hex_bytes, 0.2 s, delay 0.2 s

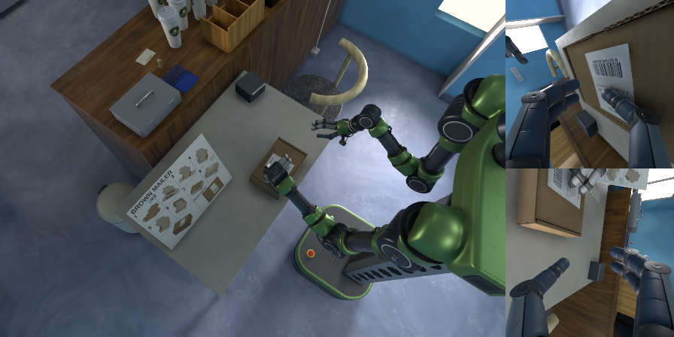R 331 1193 683, -87 47 14, -46 -88 8, 60, tips 0 -39 145, 12 38 147, -12 38 146. L 181 1283 570, 44 60 67, -62 74 -26, 32, tips 0 26 146, 12 -23 147, -12 -23 146. Base. Camera 2170, 3 92 39, 100 -4 0

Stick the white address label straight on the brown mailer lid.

80080080080080080085A8008008008008008008008008008BB7B97F6800800800A0F8007F380A800800800800800800800800800
